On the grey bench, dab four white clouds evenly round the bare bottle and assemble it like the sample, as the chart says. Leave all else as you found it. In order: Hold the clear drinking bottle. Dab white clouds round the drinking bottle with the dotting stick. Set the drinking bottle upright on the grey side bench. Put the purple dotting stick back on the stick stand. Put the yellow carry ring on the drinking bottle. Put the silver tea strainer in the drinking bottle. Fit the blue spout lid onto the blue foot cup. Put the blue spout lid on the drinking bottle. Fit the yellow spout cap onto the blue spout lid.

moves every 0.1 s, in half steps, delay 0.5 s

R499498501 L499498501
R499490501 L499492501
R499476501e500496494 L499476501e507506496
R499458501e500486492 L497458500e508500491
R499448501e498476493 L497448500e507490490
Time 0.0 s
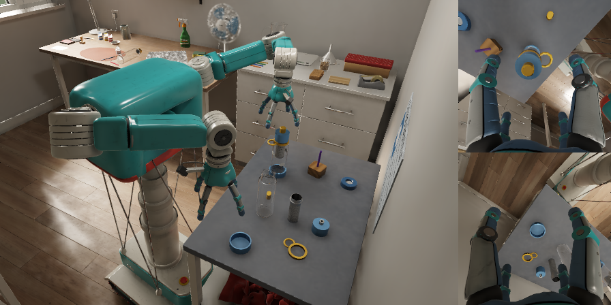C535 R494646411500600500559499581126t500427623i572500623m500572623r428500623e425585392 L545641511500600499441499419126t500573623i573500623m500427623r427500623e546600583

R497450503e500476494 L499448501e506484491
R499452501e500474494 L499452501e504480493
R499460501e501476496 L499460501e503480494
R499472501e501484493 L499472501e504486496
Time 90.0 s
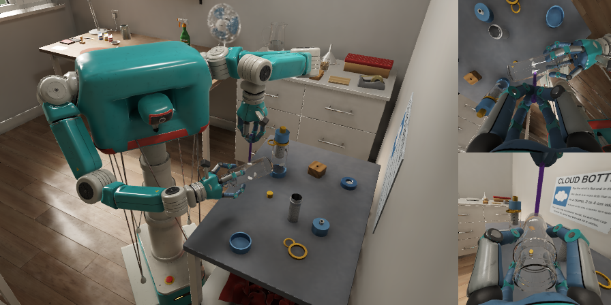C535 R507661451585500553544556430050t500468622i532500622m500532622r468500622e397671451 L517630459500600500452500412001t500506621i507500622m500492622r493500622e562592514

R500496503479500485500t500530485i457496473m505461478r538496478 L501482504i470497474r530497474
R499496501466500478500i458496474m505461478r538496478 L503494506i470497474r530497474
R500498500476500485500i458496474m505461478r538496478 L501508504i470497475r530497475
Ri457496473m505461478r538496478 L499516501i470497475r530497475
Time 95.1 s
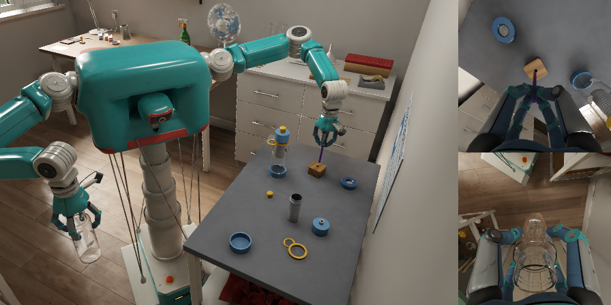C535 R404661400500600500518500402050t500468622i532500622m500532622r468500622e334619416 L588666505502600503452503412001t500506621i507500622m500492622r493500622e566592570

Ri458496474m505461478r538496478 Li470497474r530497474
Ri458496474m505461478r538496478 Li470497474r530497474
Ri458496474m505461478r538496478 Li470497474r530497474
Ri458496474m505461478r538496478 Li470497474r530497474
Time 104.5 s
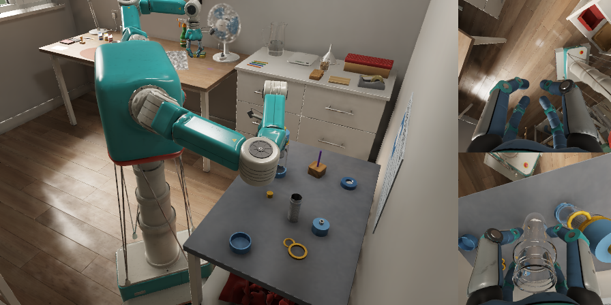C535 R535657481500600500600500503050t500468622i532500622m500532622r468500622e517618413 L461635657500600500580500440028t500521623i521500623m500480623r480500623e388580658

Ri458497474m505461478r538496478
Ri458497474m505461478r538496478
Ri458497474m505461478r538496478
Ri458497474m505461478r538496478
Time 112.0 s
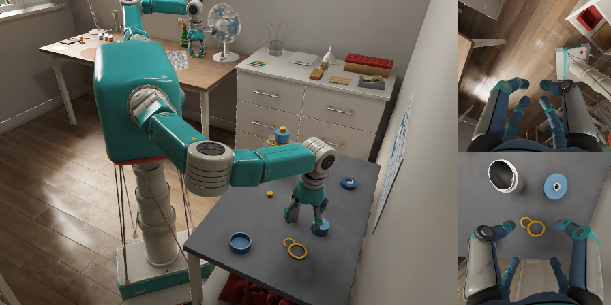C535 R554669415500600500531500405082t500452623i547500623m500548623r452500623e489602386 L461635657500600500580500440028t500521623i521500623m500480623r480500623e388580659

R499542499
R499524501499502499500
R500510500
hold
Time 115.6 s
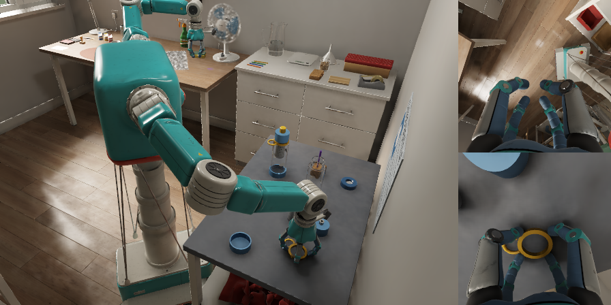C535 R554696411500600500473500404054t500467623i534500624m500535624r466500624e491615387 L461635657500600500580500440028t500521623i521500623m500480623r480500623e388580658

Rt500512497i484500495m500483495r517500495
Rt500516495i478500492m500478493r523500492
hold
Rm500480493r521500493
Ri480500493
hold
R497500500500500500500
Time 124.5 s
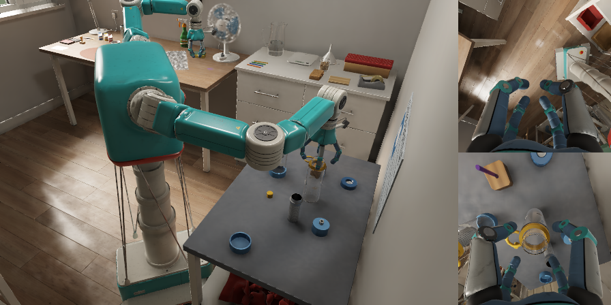C535 R574652470500600500473500404075t500455623i545500623m500545623r455500623e522610421 L461635657500600500580500440028t500521623i521500623m500480623r480500623e388581658

R431522453
R448524453
R468526452
R491532449
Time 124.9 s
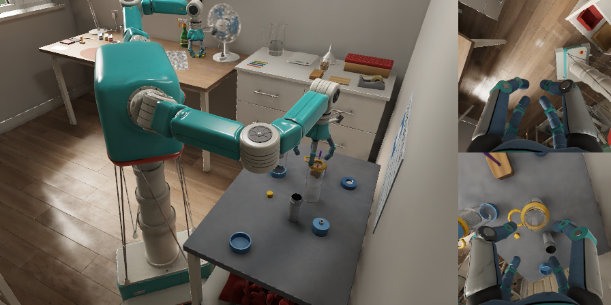C535 R564649464501600500473500404075t500455623i545500623m500545623r455500623e516608411 L461635657500600500580500440028t500521623i521500623m500480623r480500623e388581658

R508538446
R512546456
R509548470
R505538486
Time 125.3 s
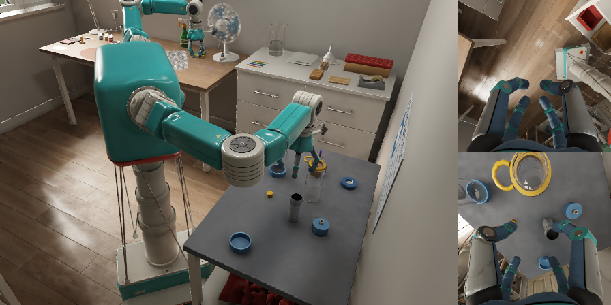C535 R553655454500600500473500404075t500455623i545500623m500545623r455500623e506607399 L461635657500600500580500440028t500521623i521500623m500480623r480500623e388581658

R501522496
R499510499
hold
hold
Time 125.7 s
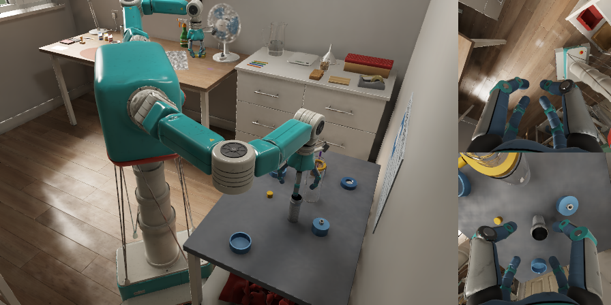C535 R555665445500600500473500404075t500455623i545500623m500545623r455500623e502608395 L461635657500600500580500440028t500521623i521500623m500480623r480500623e388581658

hold
hold
R499506499t500508500i492500500m500492500r508500500
R499516496t500512500i488500500m500488500r512500500
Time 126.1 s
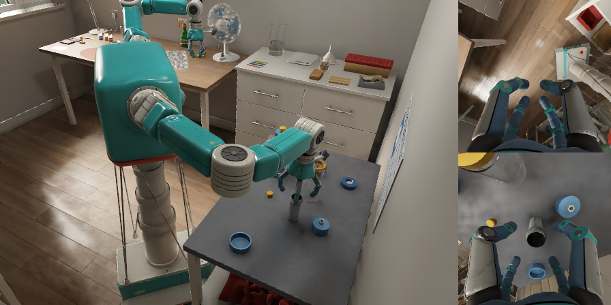C535 R555668444500600500473500404075t500455623i545500623m500545623r455500623e502610395 L461635657500600500580500440028t500521623i521500623m500480623r480500623e388581658

R499522496t500512500i488500500m500488500r512500500
R497522497t500504499i494500499m500494499r506500499
R499516499t500502500i497500500m500497500r503500500
R500508500t500504499i494500499m500495499r505500499
R500502500t500509498i487500497m500488497r512500497
Rt500501500i497500500m500497500r503500500
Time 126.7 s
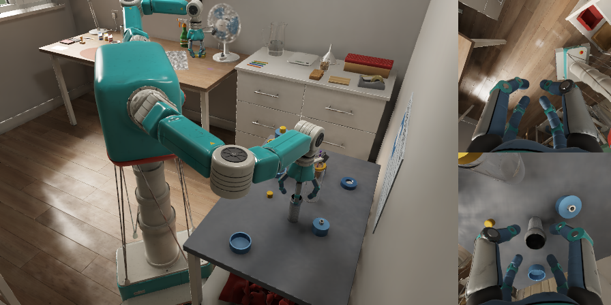C535 R555672444500600500473500404053t500467623i534500623m500534623r466500623e502611395 L461635657500600500580500440028t500521623i521500623m500480623r480500623e388581658

R499498499i503500501m500503501r497500501
hold
Rt500498501
hold
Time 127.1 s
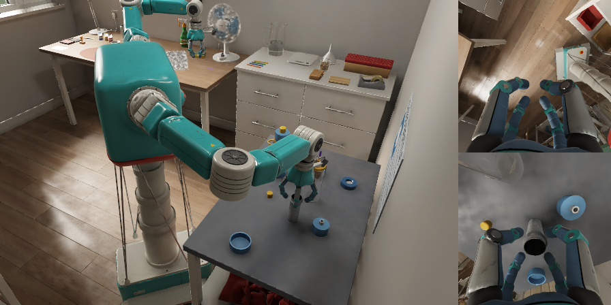C535 R555674444500600500473500404043t500471622i528500622m500529622r472500622e502612395 L461635657500600500580500440028t500521623i521500623m500480623r480500623e388581658

Rt500504500i495500500m500496500r504500500
Rt500505500i495500500
Rt500505500i495500500m500495500r505500500
Rt500505500i495500500m500495500r505500500
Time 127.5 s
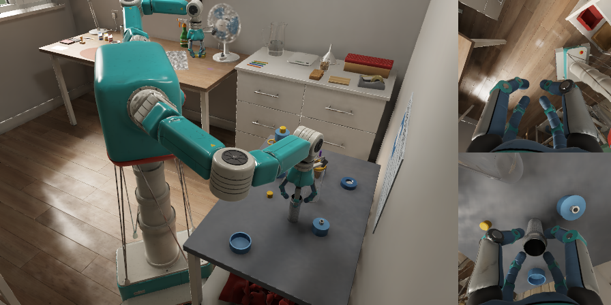C535 R555674444500600500473500404048t500469623i530500623m500531623r469500623e502612395 L461635657500600500580500440028t500521623i521500623m500480623r480500623e388581658

Rt500505500i495500500m500496500r504500500
Rt500505500i495500500m500495500r505500500
Rt500501500i499500500m500499500r501500500
Rt500504498i493500497m500494498r506500498
Rt500505498i491500496m500492497r508500497
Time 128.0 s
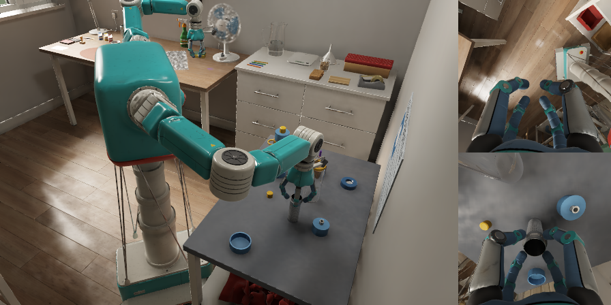C535 R555674444500600500473500404039t500474623i526500623m500527623r473500623e502612395 L461635657500600500580500440028t500521623i521500623m500480623r480500623e388581658

Rt500506498i490500497m500491497r509500497
Rt500506498i491500497m500492497r509500497
Rt500507497i490500496m500491496r510500496
Rt500508497i489500496m500489496r511500496
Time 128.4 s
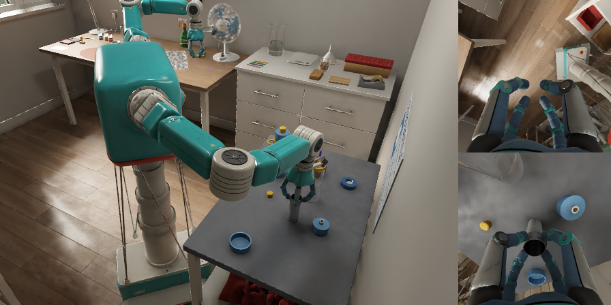C535 R555674444500600500473500404032t500478623i523500623m500524623r476500623e502612395 L461635657500600500580500440028t500521623i521500623m500480623r480500623e388581658

Rt500509496i487500495m500488495r513500495
Ri486500494m500486494r514500494
R499494499t500510495i485500493m500485493r515500493
R499484499
R500462500t500508496i487500494m500487494r513500494
R499440501t500506498i489500496m500490496r511500496
R499420501
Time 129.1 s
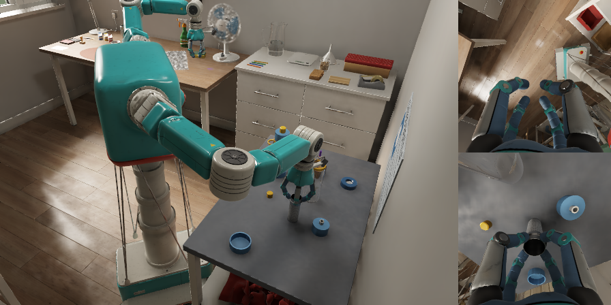C535 R555674444500600500473500404029t500479623i521500623m500522622r478500623e502612395 L461635657500600500580500440028t500521623i521500623m500480623r480500623e388581658

R500406500
R504402501t500507497
R507408507
R512416514
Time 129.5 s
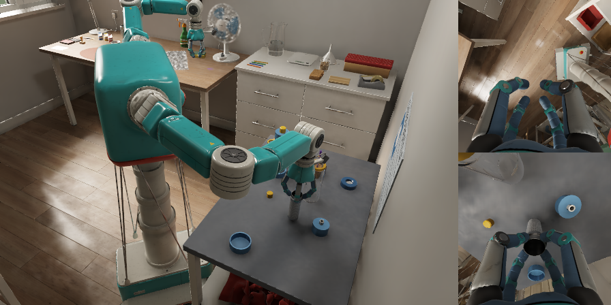C535 R555667444500600500473500404029t500479622i521500623m500522622r478500623e502609395 L461635657500600500580500440028t500521623i521500623m500480623r480500623e388581658

R517424522
R523434531
R529440536e536476540
R536444546e542464552
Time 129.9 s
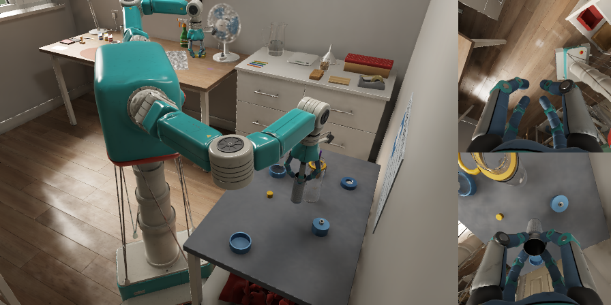C535 R556645445500600500473500404029t500479623i521500623m500522622r478500623e503602396 L461635657500600500580500440028t500521623i521500623m500480623r480500623e388581658

R545444557e546458564
R549452561e543460570
R548462560499500499500e538464570
R540476550e529472562
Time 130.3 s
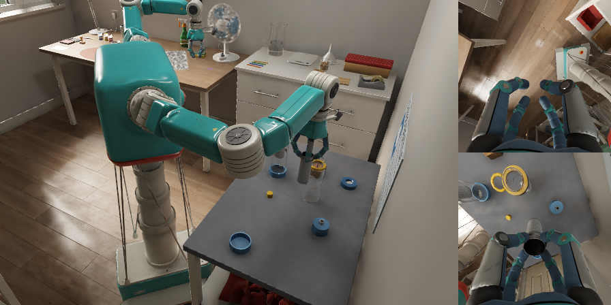C535 R560633450500600500473500404029t500479623i521500623m500522622r478500623e510599403 L461635657500600500580500440028t500521623i521500623m500480623r480500623e388581658

R530494538
R519508524
R509514511
R501512504
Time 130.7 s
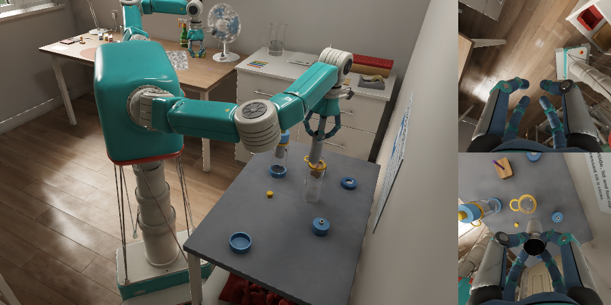C535 R570623463499600500473500404029t500479623i521500623m500522622r478500623e519590417 L461635657500600500580500440028t500521623i521500623m500480623r480500623e388580658

hold
hold
R499498499
hold
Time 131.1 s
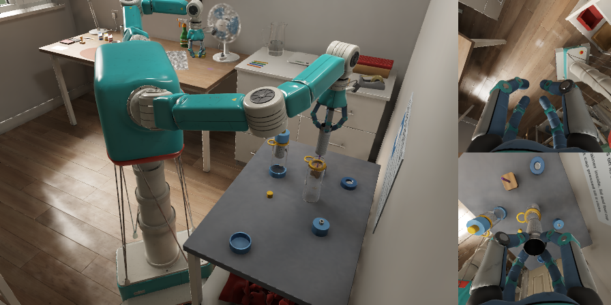C535 R575624469500600500473500404029t500479623i521500623m500522622r478500623e522589424 L461635657500600500580500439028t500521623i521500623m500480623r480500623e388580658

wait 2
R494504500500500494500
R487510502501500490500
R482516502501500484500
R480520503503500483500
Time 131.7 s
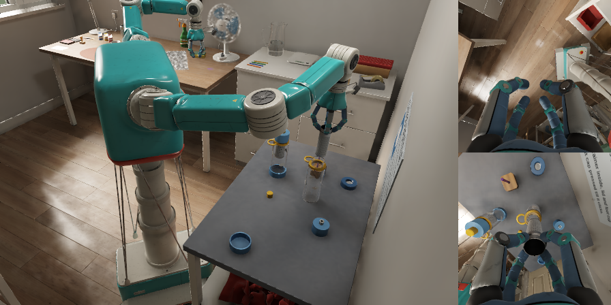C535 R575625469500600500473500404029t500479623i521500623m500522622r478500623e522590424 L461635657500600500580500440028t500521623i521500623m500480623r480500623e388580658

R484520502503500486500
R490518502
R494512500
R499508499501500499500
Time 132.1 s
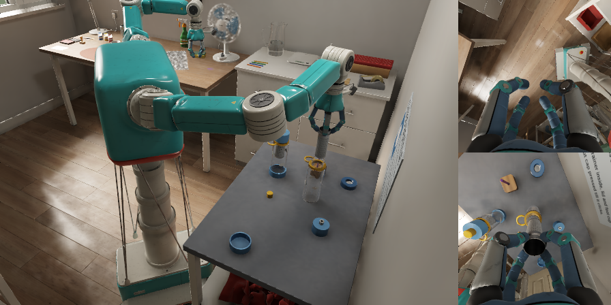C535 R574628469507600500473502404029t500479623i521500623m500522622r478500623e520591420 L461635657500600500580500440028t500521623i521500623m500480623r480500623e388580658

R496502499
R496498499500500500500
R503498500499500510500
R514500503497500517500
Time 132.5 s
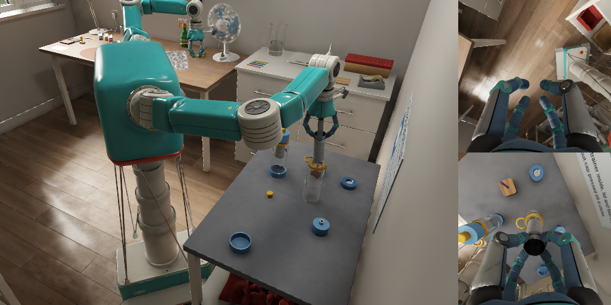C535 R572632470513599501473505404029t500479623i521500623m500522622r478500623e518592416 L461635657500600500580500440028t500521623i521500623m500480623r480500623e388580658

R518500504497500517500
R516500501499500516500
R508500500499500510500
R503502500
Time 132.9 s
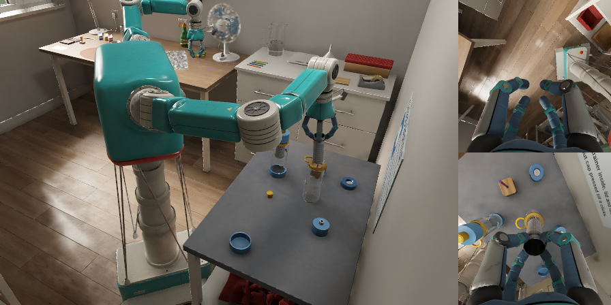C535 R572633470509600501473504404029t500479623i521500623m500522622r478500623e518593416 L461635657500600500580500440028t500521623i521500623m500480623r480500623e388580658

hold
hold
hold
R499504499
